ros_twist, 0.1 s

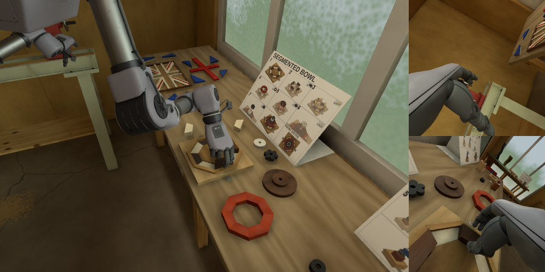R 134 -498 837, 0 0 -100, -73 -69 0, 34, tips 15 21 125, 22 69 125, 5 69 125, -12 43 56, -28 40 51. L 399 338 1004, 37 52 -77, -87 -11 -48, 96, tips 15 12 123, 26 -105 124, 5 -106 125, -16 -106 122, -40 -102 103. Base. Camera -474 -651 1461, 72 26 -64, 34 -94 -1

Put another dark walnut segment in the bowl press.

right_twist: {linear: {x: 0.002, y: 0.001, z: 0.190}, angular: {x: -0.01, y: -0.01, z: 0.04}}
right_gripper: {position: 0.048}
right_thumb: {thumb_x: 0.000, thumb_y: 0.000, thumb_z: 0.000}
right_index: {index_x: 0.001, index_y: 0.012, index_z: -0.001}
right_middle: {middle_x: 0.000, middle_y: 0.000, middle_z: 0.000}
right_ring: {ring_x: 0.000, ring_y: -0.008, ring_z: 0.019}
right_little: {little_x: 0.005, little_y: -0.007, little_z: 0.014}
left_twist: {linear: {x: 0.000, y: 0.000, z: 0.000}, angular: {x: 0.00, y: 0.00, z: 0.00}}
left_gripper: {position: 0.096}
left_thumb: {thumb_x: 0.000, thumb_y: 0.000, thumb_z: 0.000}
left_index: {index_x: 0.000, index_y: 0.000, index_z: 0.000}
left_middle: {middle_x: 0.000, middle_y: 0.000, middle_z: 0.000}
left_ring: {ring_x: 0.000, ring_y: 0.000, ring_z: 0.000}
left_little: {little_x: 0.000, little_y: 0.000, little_z: 0.000}
cmd_vel: {linear: {x: 0.000, y: 0.000}, angular: {z: 0.00}}
